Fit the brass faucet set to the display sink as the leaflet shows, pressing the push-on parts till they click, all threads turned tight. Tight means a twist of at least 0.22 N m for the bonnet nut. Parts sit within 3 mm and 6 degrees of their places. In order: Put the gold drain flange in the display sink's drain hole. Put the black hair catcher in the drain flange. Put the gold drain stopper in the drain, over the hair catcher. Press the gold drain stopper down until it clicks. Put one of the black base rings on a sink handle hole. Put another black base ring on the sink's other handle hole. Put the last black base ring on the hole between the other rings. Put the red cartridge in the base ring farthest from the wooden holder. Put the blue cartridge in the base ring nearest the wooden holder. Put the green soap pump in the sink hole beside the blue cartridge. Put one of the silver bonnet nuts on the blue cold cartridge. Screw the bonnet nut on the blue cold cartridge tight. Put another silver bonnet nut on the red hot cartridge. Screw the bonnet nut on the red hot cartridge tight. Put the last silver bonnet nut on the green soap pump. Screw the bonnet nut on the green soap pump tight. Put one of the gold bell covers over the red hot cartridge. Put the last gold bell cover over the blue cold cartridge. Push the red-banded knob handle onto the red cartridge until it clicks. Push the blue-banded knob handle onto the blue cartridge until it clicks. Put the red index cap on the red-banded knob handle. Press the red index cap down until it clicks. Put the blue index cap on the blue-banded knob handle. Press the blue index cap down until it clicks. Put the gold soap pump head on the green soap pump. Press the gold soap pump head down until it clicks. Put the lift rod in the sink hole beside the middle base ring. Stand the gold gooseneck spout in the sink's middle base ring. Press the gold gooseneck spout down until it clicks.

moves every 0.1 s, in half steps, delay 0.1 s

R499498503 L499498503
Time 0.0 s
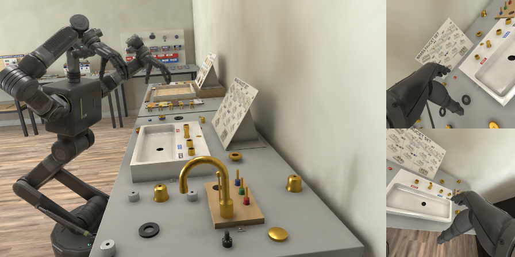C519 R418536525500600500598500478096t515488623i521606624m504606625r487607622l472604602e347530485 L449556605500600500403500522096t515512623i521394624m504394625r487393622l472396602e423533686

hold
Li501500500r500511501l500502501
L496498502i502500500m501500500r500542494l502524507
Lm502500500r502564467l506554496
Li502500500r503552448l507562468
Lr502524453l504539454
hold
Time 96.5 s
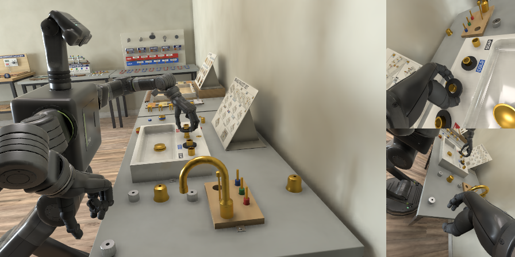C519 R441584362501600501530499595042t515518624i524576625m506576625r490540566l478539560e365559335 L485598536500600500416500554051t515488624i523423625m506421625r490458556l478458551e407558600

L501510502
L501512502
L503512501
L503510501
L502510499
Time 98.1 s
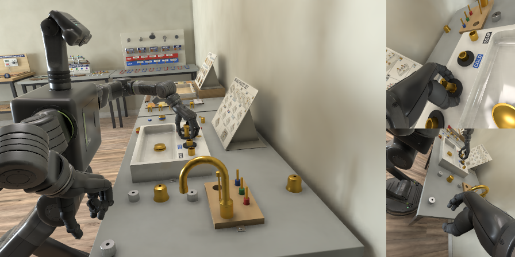C519 R441584362501600501530499595042t515518624i524576625m506576625r490540566l478539560e365559335 L485606537500600500416500554051t515488624i524423626m506421625r490457556l478458551e406560600

Lt500501500i500499500m500499500
Lt500501500i500498500m500498500
Lt500501500i500498500m500498500
Lt500502500i500497500m500497500
Lt500505500i500493500m500494500r500501501l500501501
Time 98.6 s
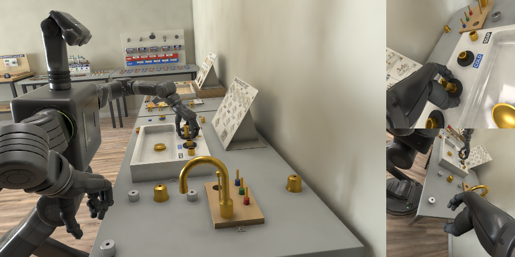C519 R441584362501600501530499595042t515518624i524576625m506576625r490540566l478539560e365559335 L485606537500600500416500554054t515490624i524421626m506420625r490457556l478458551e406560600

Lt500503500i500491500m500493500r500502504l500500503
Lt500501500i499492500m500494500l500502505
Li499498500m500496500r500501507l500501503
L503498501i500501500l501502505
L502478499i500502500r500500504l501501503
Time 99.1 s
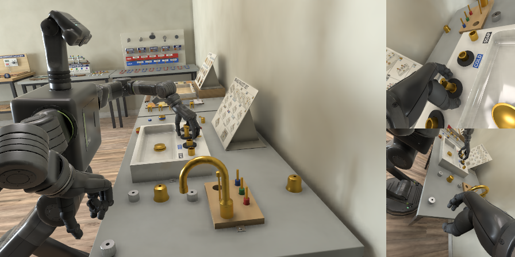C519 R441584362501600501530499595042t515518624i524576625m506576625r490540566l478539560e365559335 L485606537500600500416500554065t515493624i523412626m506413625r490459561l478460555e406560600

L502456499m500501500r500500502l501501503
L503440501i500501500m500502500r500500502
L504434495l500500501
L515440469500504500500l500500501
L530452438500506500500t500497500i500502500m500503500e575494482
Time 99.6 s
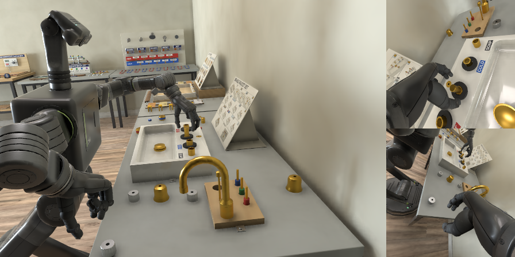C519 R441584362501600501530499595042t515518624i524576625m506576625r490540566l478539560e365559335 L485594536500600500416500554064t515492624i524414626m506413625r490459566l479461559e407558600

L541470412500508500500t500491500i500507500m500508500e601496468
L546482400500510500500t500487500i500511500m500512500e609498457
L546492395500510500500t500488500i500511500m500512500e606502449
L546496395500510500500t500490500i500512500m500512500e605502438
L546500395500510500500t500498500i500501500m500503500e598500433
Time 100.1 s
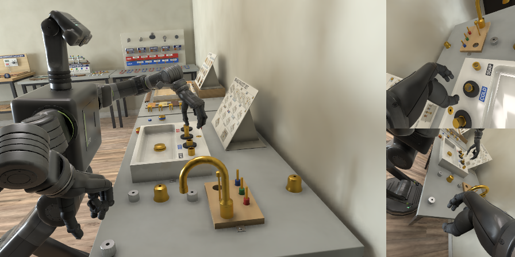C519 R441584362501600501530499595042t515518624i524576625m506576625r490540566l478539560e365559335 L495587514500600500420500560042t515481624i524424626m506425625r490459566l479461560e432557591

L546500395499510498500t500497499i500503499m500502499r500500499l500500499e589500429
L546502395499510498500t500501500i500503500m500502500r500501500l501500500e581500424
L545500398499510498500t500497500i500505500m500504500l501500500e574498419
L546500395499512498500i500504501l500500501e569496414
L544500396499510498500t500496500i500503500m500502500
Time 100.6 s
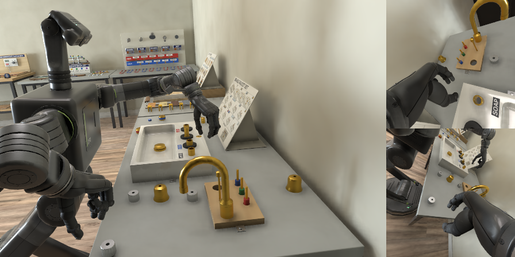C519 R441584362501600501530499595042t515518624i524576625m506576625r490540566l478539560e365559335 L506587486500600500426500567031t515477624i524431626m506431625r490460566l479461559e455557571

L545500398499510498500t500498500
L545498398499510498500t500494499i500504499m500503500r500499498l500500498
L545500398499510498500t500501500i500500499m500499500r500499500l500500499
L544502396499510498500t500497499i500502499m500502499r500500499
L545504398497510499500t500501500i500498500m500499500r500500501l500500501e526492393
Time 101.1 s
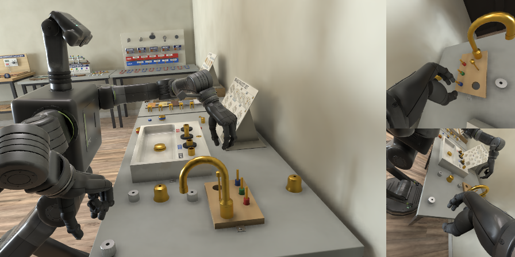C519 R441584362500600501530499595042t515518624i524576625m506576625r490540566l478539560e365559335 L518587458500600500433500574021t515471624i524436625m506435625r490460565l479461559e469556546

L543510399497510499500t500500501
L541522405499510498500m500499501e510492390
L537536414499510498500e504486398
L528538439e498488426
L518536465499504498500e497502452
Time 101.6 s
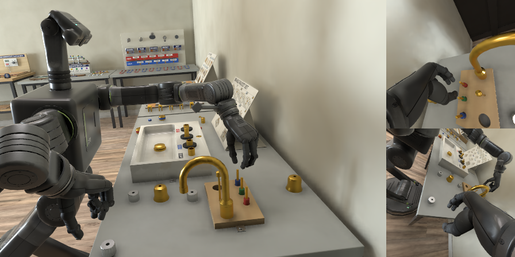C519 R442584362501600501530499595042t515518624i524576625m506576625r490540566l478539560e365559335 L529592432499600500440500580024t515472625i524434625m506433625r490460566l478461560e473554517

L508528486499504498500
L504522495
L503512501
L501508502
L499504503
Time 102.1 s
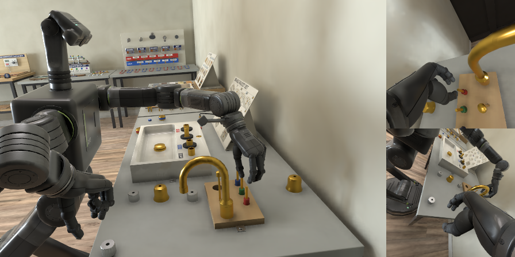C519 R441584362501600501530499595042t515518624i524576625m506576625r490540566l478539560e365559335 L531599426500600500442500582024t515472625i524434625m506433625r490460566l478461560e472556510

hold
hold
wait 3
L496496502
hold
hold
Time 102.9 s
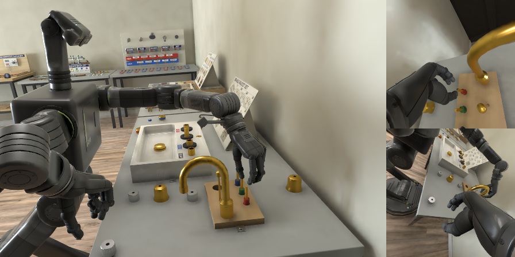C519 R441584362500600501530499595042t515518624i524576625m506576625r490540566l478539560e365559335 L531600426500600500442500581024t515472625i524434625m506433625r490460566l478461560e472556511

hold
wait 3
L502518504
L505538504
L505552504498502501500
L501552502
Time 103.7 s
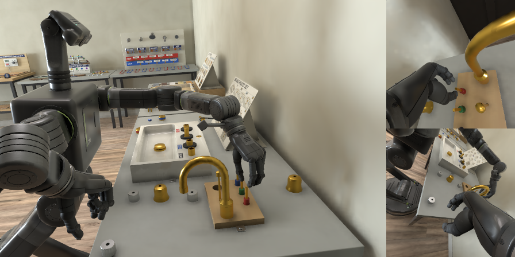C519 R441584362501600501530499595042t515518624i524576625m506576625r490540566l478539560e365559335 L531604427500600500442500581024t515472625i524434625m506433625r490460566l478461560e472558511

L499550503
L498546501
L499534503
L500522500
L501510502
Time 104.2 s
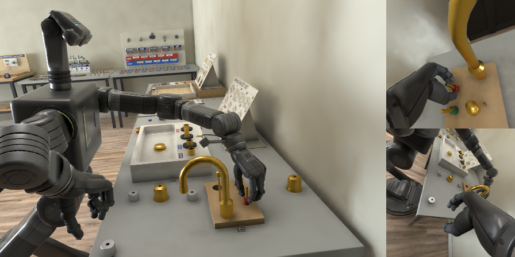C519 R441584362501600501530499595042t515518624i524576625m506576625r490540566l478539560e365559335 L532616427500600499443501582024t515472625i524434625m506433625r490460566l478461560e472566510

L498502501
hold
Lt500496500i500501501m500503500
L499498503t500494500i500504501m500505500
Lt500494500i500505500m500505500
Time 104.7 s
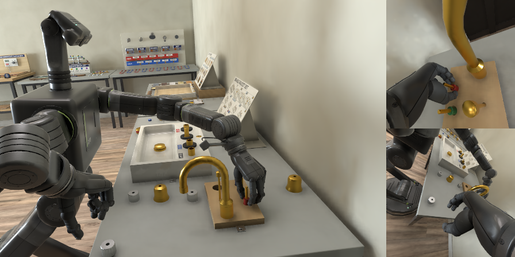C519 R441584362501600501530499595042t515518624i524576625m506576625r490540566l478539560e365559335 L532618427500600499443501582021t515471625i524434626m506435625r490460566l478461560e471567510

Lt500494500i500507500m500505500
Lt500500499i500507500m500505500
Li500506500m500505500
Lt500493498i499504499m500502499
Lt502481495i499505497m500504497r500500498l501500498
